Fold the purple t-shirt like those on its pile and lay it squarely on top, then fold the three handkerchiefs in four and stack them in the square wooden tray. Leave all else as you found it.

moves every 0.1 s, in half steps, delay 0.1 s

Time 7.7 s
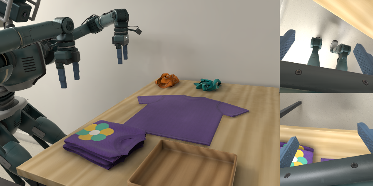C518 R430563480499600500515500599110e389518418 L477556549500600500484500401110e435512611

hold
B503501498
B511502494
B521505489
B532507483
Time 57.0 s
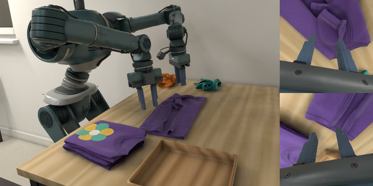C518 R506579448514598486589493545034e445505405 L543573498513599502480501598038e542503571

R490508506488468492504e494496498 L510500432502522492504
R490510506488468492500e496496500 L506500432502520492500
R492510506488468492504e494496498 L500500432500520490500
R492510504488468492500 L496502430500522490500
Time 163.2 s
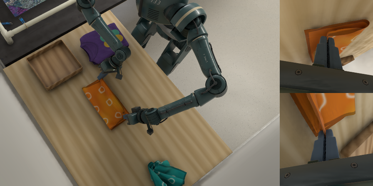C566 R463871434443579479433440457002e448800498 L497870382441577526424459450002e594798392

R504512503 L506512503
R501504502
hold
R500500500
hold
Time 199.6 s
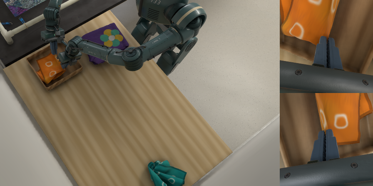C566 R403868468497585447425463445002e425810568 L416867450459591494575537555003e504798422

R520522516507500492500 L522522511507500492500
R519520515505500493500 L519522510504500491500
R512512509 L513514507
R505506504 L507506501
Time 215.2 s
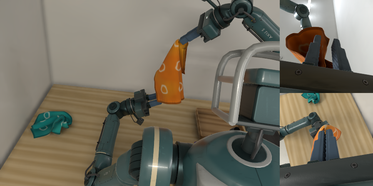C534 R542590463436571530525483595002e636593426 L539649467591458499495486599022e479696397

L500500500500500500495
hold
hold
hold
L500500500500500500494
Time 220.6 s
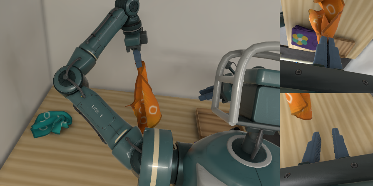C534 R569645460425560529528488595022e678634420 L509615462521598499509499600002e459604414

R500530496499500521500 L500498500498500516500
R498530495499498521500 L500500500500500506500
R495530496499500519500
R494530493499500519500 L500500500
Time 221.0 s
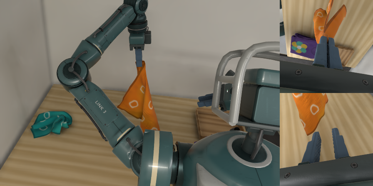C534 R568652459417548529529493595022e682643416 L509615462513599499509500600002e460600413

R495528492499500519500
R494528493499498521500
R492528493499498521500
R493526495499500519500
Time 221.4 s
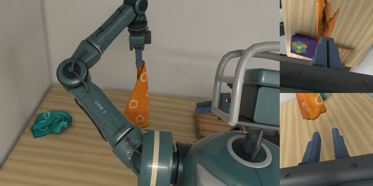C534 R567657458411537528529498596022e683650413 L509615462514599499509500600002e461600413

R495516496500500511500
hold
hold
hold
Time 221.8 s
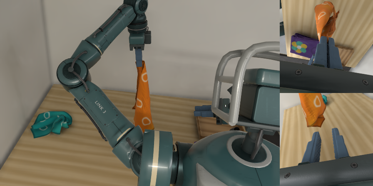C534 R566660457409531528529500596022e684655410 L509615462514599499509500600002e461600413

hold
hold
hold
hold
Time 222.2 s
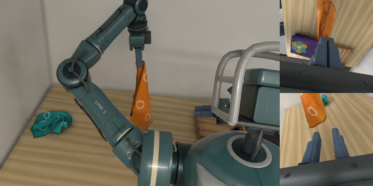C534 R566660457409531528529500596022e684655410 L509615462514599499509500600002e461600413

hold
hold
hold
hold
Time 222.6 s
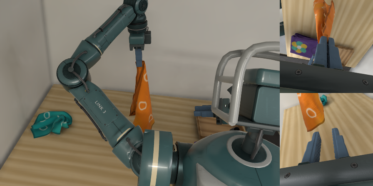C534 R566660457409531528529500596022e684655410 L509615462514599499509500600002e461600413

hold
hold
hold
hold
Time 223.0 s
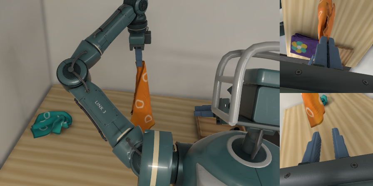C534 R566660457409531528529500596022e684655410 L509615462514599499509500600002e461600413

hold
hold
hold
hold
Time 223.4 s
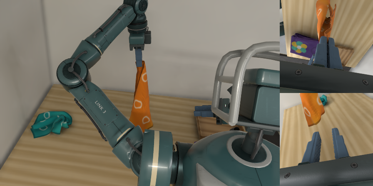C534 R566660457409531528529500596022e684655410 L509615462514599499509500600002e461600413

hold
hold
hold
hold
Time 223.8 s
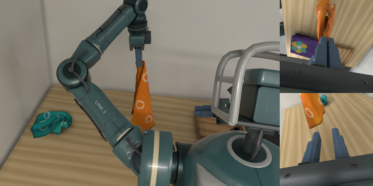C534 R566660457409531528529500596022e684655410 L509615462514599499509500600002e461600413

hold
hold
hold
hold
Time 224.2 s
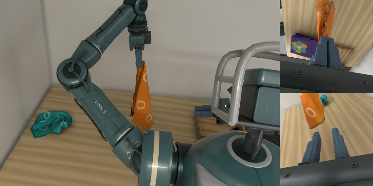C534 R566660457409531528529500596022e684655410 L509615462514599499509500600002e461600413

hold
hold
hold
hold
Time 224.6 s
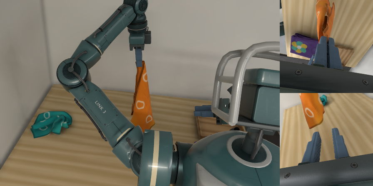C534 R566660457409531528529500596022e684655410 L509615462514599499509500600002e461600413

hold
hold
hold
hold
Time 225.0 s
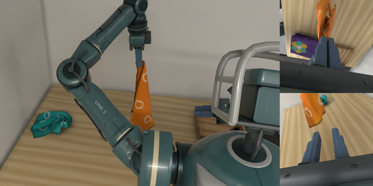C534 R566660457409531528529500596022e684655410 L509615462514599499509500600002e461600413

hold
hold
hold
hold
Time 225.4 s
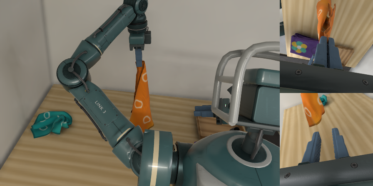C534 R566660457409531528529500596022e684655410 L509615462514599499509500600002e461600413

hold
hold
hold
hold
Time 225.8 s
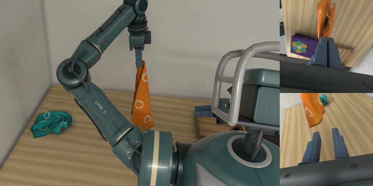C534 R566660457409531528529500596022e684655410 L509615462514599499509500600002e461600413

hold
hold
hold
hold
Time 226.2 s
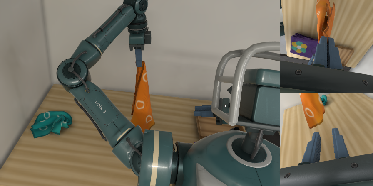C534 R566660457409531528529500596022e684655410 L509615462514599499509500600002e461600413

hold
hold
hold
R490500498501502503500 L497498503504504512500e507482494
R479502499 L493496506509508522500e514466490
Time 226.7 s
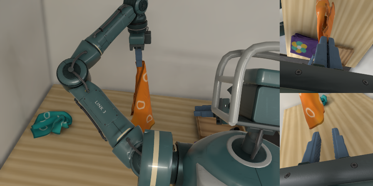C534 R566660457409531528530500595022e683655410 L509615462511599500510499600002e461599413

R475502497501502503500 L493494508510510529500e519464490
R475502499501504503500 L491494507510510529500e518468492
R474502497500504504500 L491494507510510529500e517470494
R475502497 L491494507510510529500e515472493
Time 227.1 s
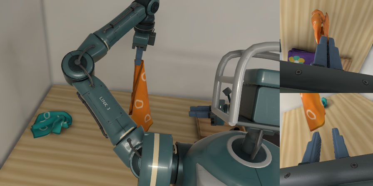C534 R561660457409529530532500595022e680657413 L507614464492599506517495598002e464593412

R475502497501502503500 L493496508510510529500e516472491
R475502499501504503500 L493496508511510528500e517470487
R475502497501504503500 L493494508511510528500e517470483
R475502497501504503500 L493494506510510529500e520468482
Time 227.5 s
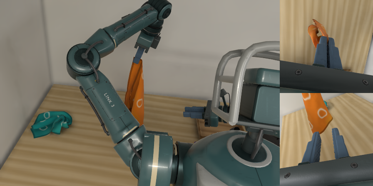C534 R555661456409526533534500594022e675662415 L505613465470594516526492596002e469585409

R475502499501504503500 L493494506510510529500e520468482
R475502499501504503500 L493494508510510529500e518470481
R475502497501502503500 L493494508511510528500e516478487
R477502498500502504500 L491494507511510528500e512486492
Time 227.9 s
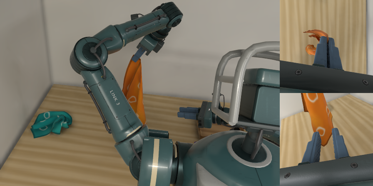C534 R549661455410524535536500593022e669667417 L504611467452583526535491593002e473579405

R477502500500504504500 L493496508511510528500
R475502499501504503500 L493496508510510529500
R475502497501504503500 L493494508510510529500
R475502497501504503500e473518503 L493494508510510529500
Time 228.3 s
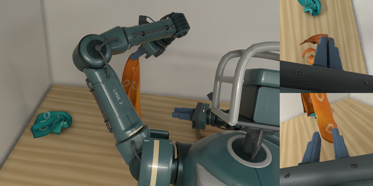C534 R544662455410522538539500592022e663673417 L502610469438569537544492590002e475578405

R474502497501502503500 L492496505510510529500
R475502497501502503500 L492496505511510528500
R475504497501504503500 L493494508511510528500
R475502499501504503500 L493494508510510529500
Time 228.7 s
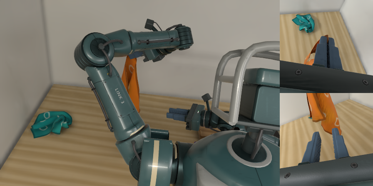C534 R539662454410520540541500591022e657677417 L500609470428551546552495586002e476576404

R475502499501502503500 L493494508510510529500
R477502498501502503500 L493496506509510527500
R485502499501502503500 L496498505505506515500
L497500501502502505500
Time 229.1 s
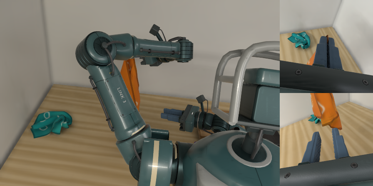C534 R534663454411518541542500591022e651681417 L499609471423535554557500582002e477576404

L500500500
hold
hold
hold
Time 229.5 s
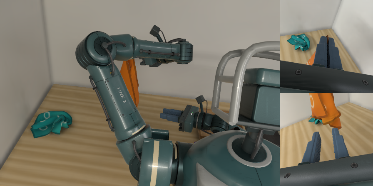C534 R534663454411517542542500591022e651681417 L499609471423534554557500582002e477576404

hold
hold
hold
hold
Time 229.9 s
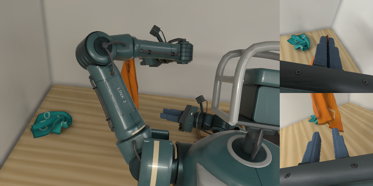C534 R534663454411517542542500591022e651681417 L499609471423534554557500582002e477576404

hold
hold
hold
hold
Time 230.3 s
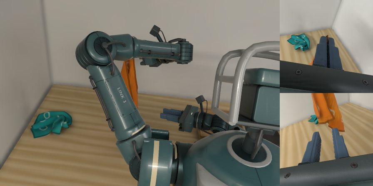C534 R534663454411517542542500591022e652681417 L499609471423534554557500582002e477576404

hold
hold
hold
hold
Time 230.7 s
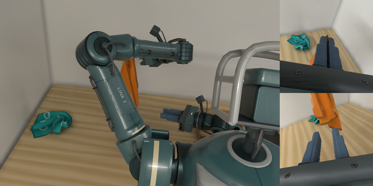C534 R534663454411517542542500591022e652681417 L499609471423534554557500582002e477576404

hold
hold
hold
hold
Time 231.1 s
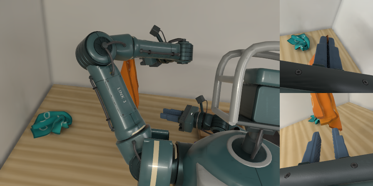C534 R534663454411517542542500591022e652681417 L499609471423534554557500582002e477576404

hold
hold
hold
hold
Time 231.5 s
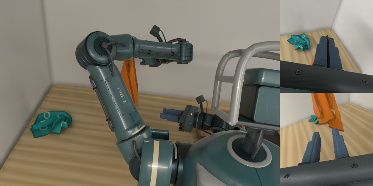C534 R534663454411517542542500591022e651681417 L499609471423534554557500582002e477576404

hold
hold
hold
hold
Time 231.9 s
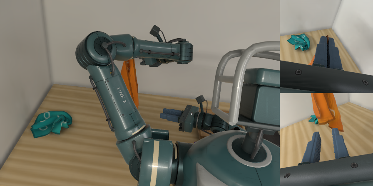C534 R534663454411517542542500591022e651681417 L499609471423534554557500582002e477576404

hold
hold
hold
hold
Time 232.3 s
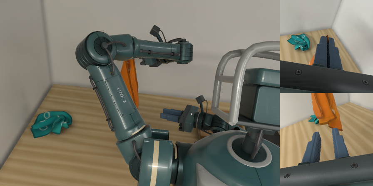C534 R534663454411517542542500591022e651681417 L499609471423534554557500582002e477576404

hold
hold
hold
hold
R495502502500494500500 L502500501500512500500
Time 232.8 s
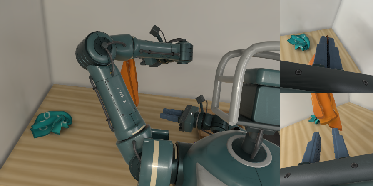C534 R534663454411517542542500591022e651681417 L499609471423534554557500582002e477576404

R491502507500486500500 L502500501500524500500
R490502509501484498500 L502498501500530500500
R490502511501484498500 L502500501500530500500
R490502509501482498500 L504500501500530500500e451534484
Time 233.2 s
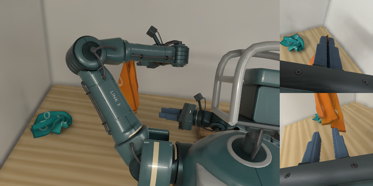C534 R532663456407518532532500595022e654673422 L499608472435534568572500569002e469579400

R490502509500484500500 L501500503500528500500e448544491
R488502508498484499500 L501500503500528500500e447550493
R490502509499484497500 L502500501500528500500e450554492
R492504510499484497500e500422528 L502500501502526501500
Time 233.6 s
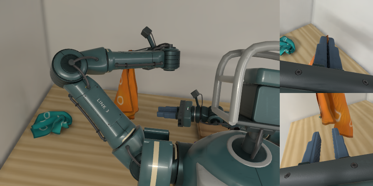C534 R530664458404519520520500598022e655658428 L500608472451535580585500552002e458589398

R495504509500486500500e495444519 L501500503502524501500e463546491
R493500512500490500500e490474511 L502498501500524500500
R491500514501490498500 L502500501500526500500e465552485
R490500509501486498500 L502500501500528500500
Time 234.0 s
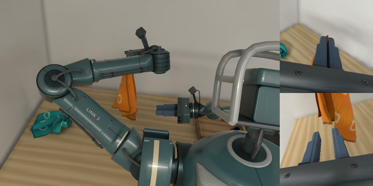C534 R528664461403520512512499599022e653653431 L500608472466534588593500536002e450599395

R492504510500484500500 L501502503500528500500e466556481
R492502510500484500500 L501500503500528500500
R490504509498484499500 L502500501500528500500
R490502511498484499500 L502500501500530500500
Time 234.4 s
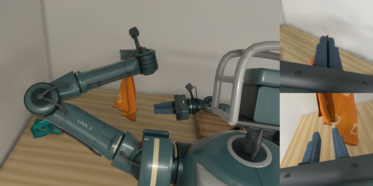C534 R526665463402520500500500600022e647662430 L501608473485534593599500516002e443610390

R490502511501484498500 L504500501500530500500
R490502511501484498500 L503500503500528500500
R490504509500484500500 L504502501500528500500
R493502508500486500500 L502502501500526500500
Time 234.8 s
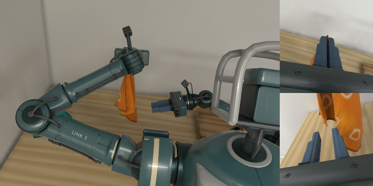C534 R524665465403521488487500599022e640664430 L502609473506534594600500494002e440619384

hold
R499500502
hold
hold
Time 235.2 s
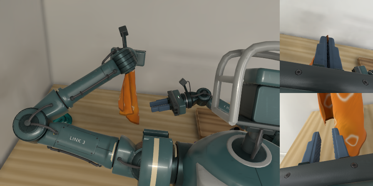C534 R524665465403521485484500599022e637664431 L502609473511534593599500488002e439622383

L500500500
hold
R500500500
hold
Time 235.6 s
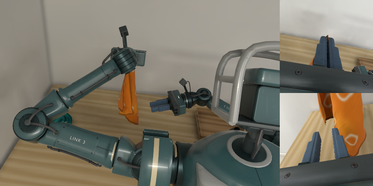C534 R524665465403521485484500599022e638664431 L502609473511534593599500488002e439622383

hold
hold
hold
hold
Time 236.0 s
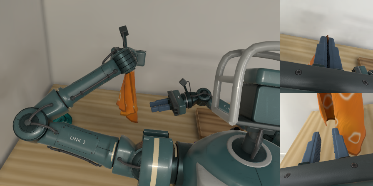C534 R524665465403521485484500599022e638664431 L502609473511534593599500488002e439622383

hold
R478504496
R456510492500500500497
R446512491
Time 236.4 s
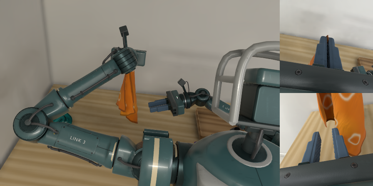C534 R519666465403521485484500599020e634664431 L502608473511534593599500488002e439622383

R450510492
R456508492
R462508492
R468508495
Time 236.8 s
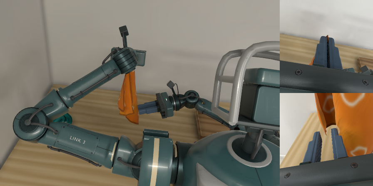C534 R509668463403521485484500599019e626664431 L502609473511534593599500488002e439622383

R474506495
R482504498
R490502498
R496502500
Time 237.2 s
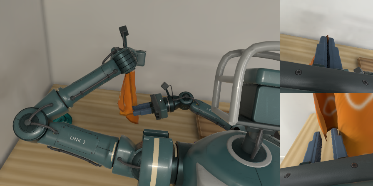C534 R505669462403521485484500599019e622664431 L502609473511534593599500488002e439622383

hold
hold
R500498500500500500493
hold
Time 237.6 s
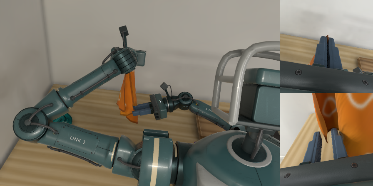C534 R505669462403521485484500599018e622664431 L502609473511534593599500488002e439622383

hold
hold
hold
hold
hold
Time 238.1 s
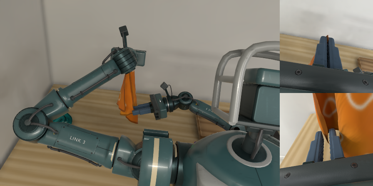C534 R505669462403521485484500599012e622664431 L502609473511534593599500488002e439622383

hold
hold
hold
hold
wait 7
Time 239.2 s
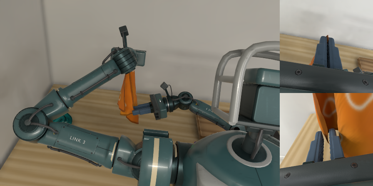C534 R505669462403521485484500599012e622664431 L502609473511534593599500488002e439622383

hold
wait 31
R500500500500500500494
R500500500500500500494
hold
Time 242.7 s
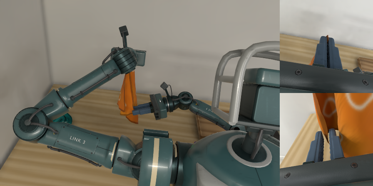C534 R505669462403521485484500599004e622664431 L502609473511534593599500488002e439622383

R500500500500500500505
R500500500500500500495
hold
hold
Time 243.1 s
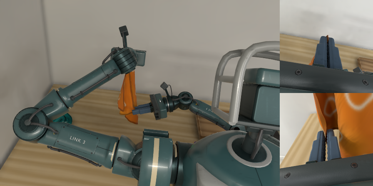C534 R505669462403521485484500599002e622664431 L502609473511534593599500488002e439622383

hold
hold
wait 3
R515500495499502491500 L500502496492492493500
R531498490500502483500 L498504493485482488500
